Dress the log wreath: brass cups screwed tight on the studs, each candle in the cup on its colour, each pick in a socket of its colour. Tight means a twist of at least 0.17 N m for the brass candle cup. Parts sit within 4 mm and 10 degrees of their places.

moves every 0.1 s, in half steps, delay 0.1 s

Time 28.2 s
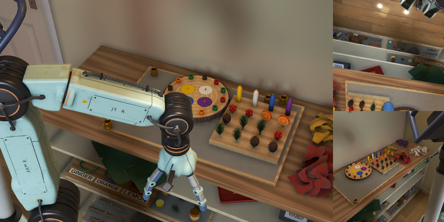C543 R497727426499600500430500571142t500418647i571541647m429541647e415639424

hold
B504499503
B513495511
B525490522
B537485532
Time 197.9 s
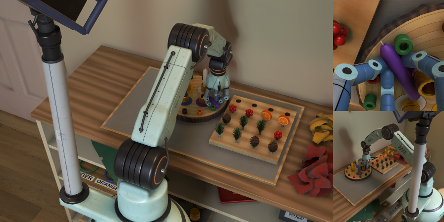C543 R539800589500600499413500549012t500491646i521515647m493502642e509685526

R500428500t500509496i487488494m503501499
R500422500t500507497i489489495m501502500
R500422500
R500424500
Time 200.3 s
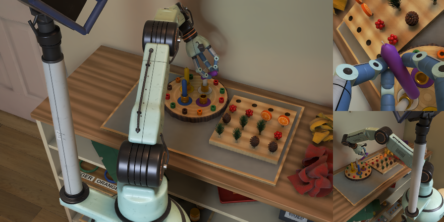C543 R535763590555574462422562507013t500491647i521515648m492503643e488686533

R490498500484480475500
R490498500486478475500
R489498502488476476500
R490498500488476476500
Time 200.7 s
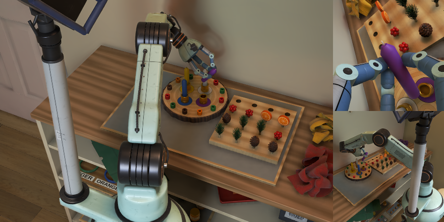C543 R533762590574558465435575487012t500491647i521515648m492503643e482687535

R490498500487476478500
R492498501489474478500
R492498499491474478500
R492496499491472478500
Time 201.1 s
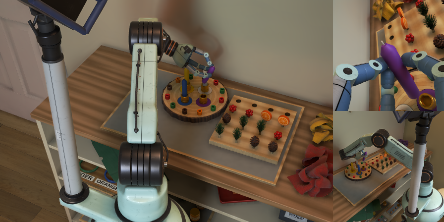C543 R532761591587543474451582472012t500491647i521515648m492503643e477686535

R492496499493470481500
R492498499493470481500
R492498499495470481500
R492496501495470483500
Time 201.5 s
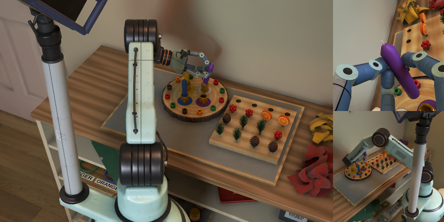C543 R531760591596527492472586458012t500491647i521515648m492503643e474683533

R494496499494468485500
R494496497496468487500
R494496497498468488500
R494496499498466489500
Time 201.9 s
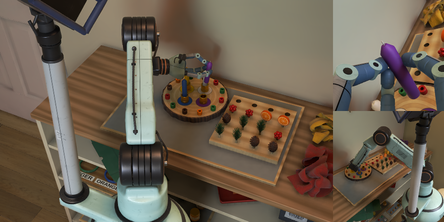C543 R529759592598515515494587450012t500491647i521515648m492503643e473679530

R496496499495466491500
R496496497497466491500
R496496499499466492500
R494496499499464494500
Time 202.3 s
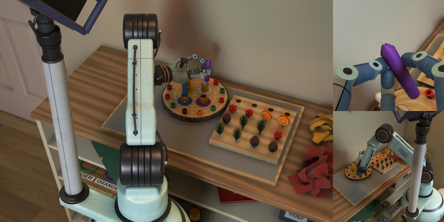C543 R527758592592509539514585449012t500491647i521515648m492503643e475675527

R496496499497464495500
R496494499498464498500
R498494500498464500500
R498496500498464500500i488489494
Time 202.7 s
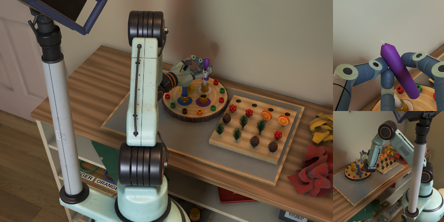C543 R526757593576506565532584455012t500491647i521515648m492503643e480671523

R498496500498464500500i487489494m503501499
R496494501498466502500t500507496i487488493m504501498
R496496501500478502500t500508496i485488493m505500498
Rt500507497i487488494m503501499
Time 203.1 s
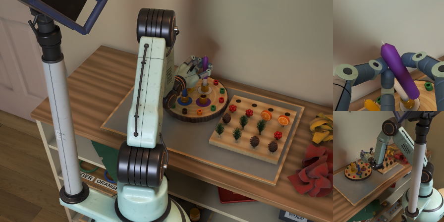C543 R524756593556508582542583464012t500491647i521515648m493503643e488667519

R500502500t500506497i488489494m502502499
hold
hold
hold
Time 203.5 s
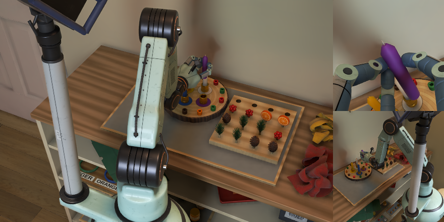C543 R524756593553508584543584465012t500491647i521515648m492503642e489667518

R500524500
R500552500
R500572502
R500582502
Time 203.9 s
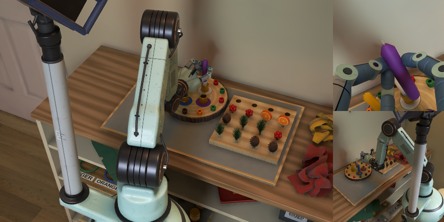C543 R524761593553508584543583465012t500491646i521515648m492503642e489671522

R500574500
R500554500
R500530498
hold
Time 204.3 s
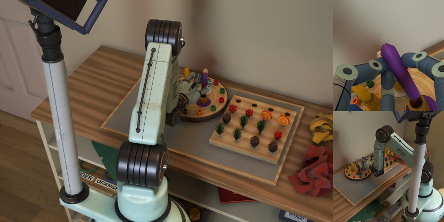C543 R524776594553508584543584465012t500491646i521515648m492503642e491685532

R500500500
hold
hold
R497506504
R495514505
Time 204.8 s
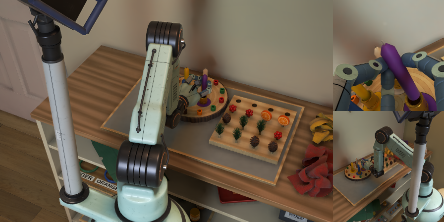C543 R524778594553508584543584465012t500491646i521515648m492503642e491686533

R497518506
R499520504
R500524500
R500526498
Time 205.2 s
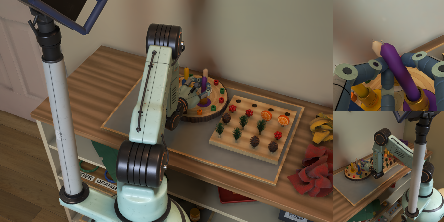C543 R523782595553508584543584465012t500491647i521514648m492503642e491690535

R500518500t500507497i485491493
Rt500508496i482492492m504501499
R500504500t500509496i481492492m505500499
hold
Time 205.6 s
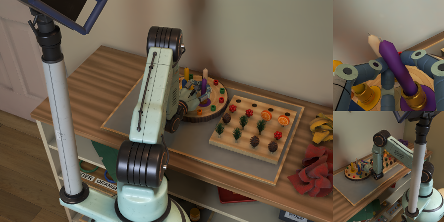C543 R523785594553508584543583465012t500491646i522513648m493503642e491693536

Rt500507497i485494494m503500499
R500500500t500502499i495498498m501500499
R500498500t500499500i501500500m499501500
R502498500t500496500i503501500m497502500
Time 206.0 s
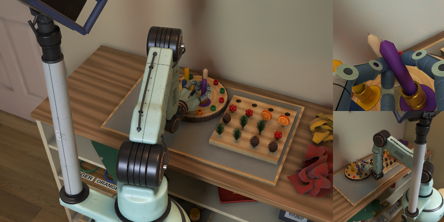C543 R523785594553508584543583465013t500491647i523514648m493503642e492693536

Rt500494500i504502500m495503501
R502500498t500479500i510505499m484510503
R502500498t500483500i507504499m484510504
Rt500489500i501500499m490507503
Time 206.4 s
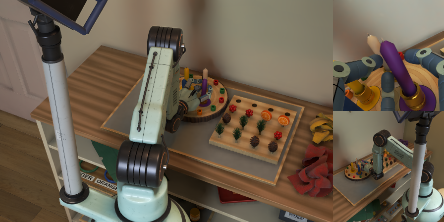C543 R524785594553508584543584465034t500478647i530517648m483509644e492693536

Ri495497500m496503502
Ri493496500
R499500496
R487498478
